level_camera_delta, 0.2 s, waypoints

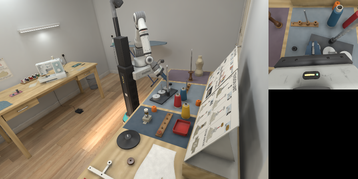R 202 571 1147, 60 76 -25, -39 0 -92, 7. Base. Camera 1493, -7 48 87, 99 15 0

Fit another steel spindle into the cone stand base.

R500504500500500500493 B500500500
